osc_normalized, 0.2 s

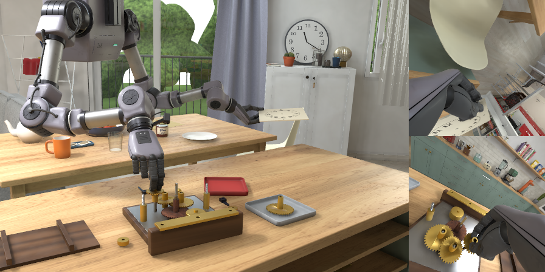R 466 -522 947, 6 -2 -100, 58 -82 5, 6, tips 15 34 124, 21 57 125, 5 54 125, -12 41 58, -27 38 53. L 626 349 998, 86 46 22, -19 -11 97, 0, tips 15 -40 124, 21 -52 125, 5 -53 125, -11 -53 121, -30 -55 108. Base. Camera 812 -1418 1301, -23 94 -23, 97 25 2

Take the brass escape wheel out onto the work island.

[-0.016, 0.076, 0.095, 0.005, 0.004, -0.007, 1.00, 0.001, 0.020, -0.001, -0.003, -0.006, 0.000, 0.000, -0.006, -0.001, 0.000, 0.004, -0.007, 0.000, 0.004, -0.007, 0.000, 0.000, 0.000, 0.000, 0.000, 0.000, 1.00, 0.000, 0.000, 0.000, 0.000, 0.000, 0.000, 0.000, 0.000, 0.000, 0.000, 0.000, 0.000, 0.000, 0.000, 0.000, 0.000, 0.000, 0.000]
